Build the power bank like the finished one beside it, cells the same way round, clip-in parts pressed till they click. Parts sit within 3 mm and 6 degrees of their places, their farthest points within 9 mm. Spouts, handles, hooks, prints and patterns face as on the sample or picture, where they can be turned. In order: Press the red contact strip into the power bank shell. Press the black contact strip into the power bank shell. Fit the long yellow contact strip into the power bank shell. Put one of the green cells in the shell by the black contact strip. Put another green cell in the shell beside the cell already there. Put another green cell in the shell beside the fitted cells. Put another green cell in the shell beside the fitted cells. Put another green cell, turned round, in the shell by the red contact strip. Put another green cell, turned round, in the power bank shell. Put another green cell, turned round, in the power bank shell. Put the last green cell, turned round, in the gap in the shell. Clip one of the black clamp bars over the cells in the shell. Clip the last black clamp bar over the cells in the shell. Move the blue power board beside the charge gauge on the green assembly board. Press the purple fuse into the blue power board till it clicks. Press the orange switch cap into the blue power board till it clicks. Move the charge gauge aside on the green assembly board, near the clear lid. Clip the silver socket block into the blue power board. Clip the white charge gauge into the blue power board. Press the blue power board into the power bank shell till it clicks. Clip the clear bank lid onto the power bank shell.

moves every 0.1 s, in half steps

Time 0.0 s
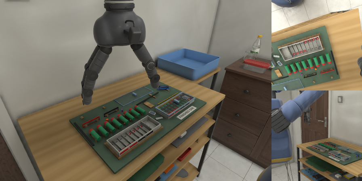C530 R495550342500600500407500463152t500408677i515590678m485590678e584447403

R501498497
B499502505
B495509517
B490517533
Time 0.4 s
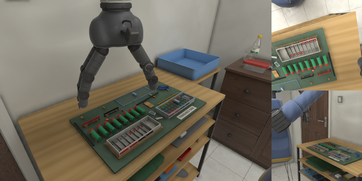C530 R492550337499600499408499460152t500408677i515590678m485590678e580447401

B486525548
B482531560
B479535568
B477537572
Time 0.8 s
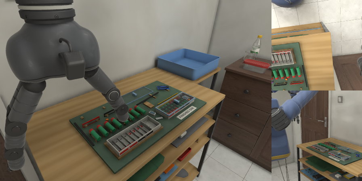C530 R476550299500600500417500445152t500408677i515590678m485590678e554447381

B478536572
B480533567
B483529557
B487523543
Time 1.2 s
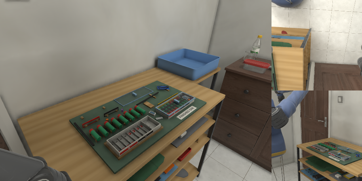C530 R466550259500600500428500431152t500408677i515590678m485590678e528447352

B492514526
hold
hold
hold
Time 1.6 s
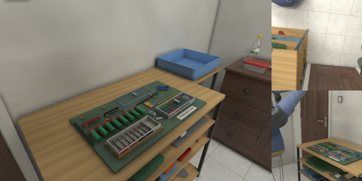C530 R466550253500600500430500429152t500408677i515590678m485590678e522447345

hold
hold
hold
hold
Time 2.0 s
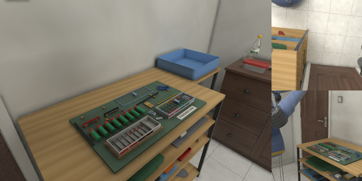C530 R466550252500600500430500429152t500408677i515590678m485590678e522447345

hold
hold
hold
hold
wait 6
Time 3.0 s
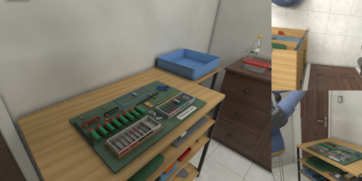C530 R466550253500600500430500429152t500408677i515590678m485590678e522447345

R502502512500498500500t500506500i500494500m500494500e513484507
R499506530500496500500t500512500i500488500m500488500e526464511
R499508551500492500500t500511500i500489500m500489500e539450517
R497510566500490500500t500509499i500490499m500490499e539462530
